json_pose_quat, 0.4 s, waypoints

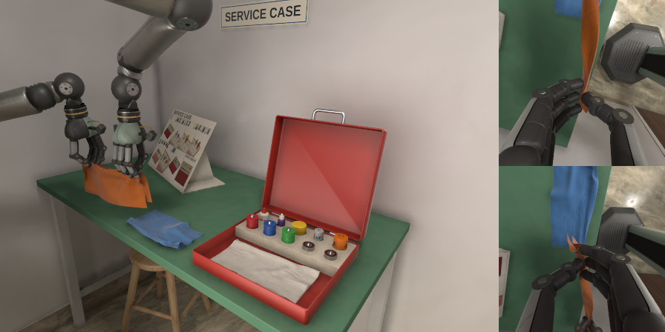R 403 -134 178, -2 -1 -100, -99 -11 2, 0, tips 0 -6 143, 23 5 145, 0 11 147, -23 5 145. L 380 47 177, 12 1 -99, -99 -9 -12, 0, tips 0 8 143, 23 -7 145, 0 -10 146, -23 -6 145. Base. Camera -133 -867 481, 80 51 -31, 54 -84 2
{"right": {"position": [0.403, -0.134, 0.178], "rotation": [0.010, 0.745, -0.667, -0.005], "gripper": 0.000, "thumb": [0.000, -0.006, 0.143], "index": [0.023, 0.005, 0.145], "middle": [0.000, 0.011, 0.147], "ring": [-0.023, 0.005, 0.145]}, "left": {"position": [0.380, 0.047, 0.177], "rotation": [0.045, -0.738, 0.672, -0.043], "gripper": 0.000, "thumb": [0.000, 0.008, 0.143], "index": [0.023, -0.007, 0.145], "middle": [0.000, -0.010, 0.146], "ring": [-0.023, -0.006, 0.145]}, "base": [0.000, 0.000, 0.000]}

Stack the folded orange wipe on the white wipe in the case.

{"right": {"position": [0.403, -0.138, 0.177], "rotation": [0.009, 0.745, -0.667, -0.005], "thumb": [0.000, -0.002, 0.141], "index": [0.023, 0.004, 0.145], "middle": [0.000, 0.005, 0.145], "ring": [-0.023, 0.004, 0.145]}, "left": {"position": [0.380, 0.043, 0.178], "rotation": [0.046, -0.738, 0.672, -0.043], "thumb": [0.000, 0.004, 0.141], "middle": [0.000, -0.006, 0.145]}, "base": [-0.009, -0.068, -0.027]}
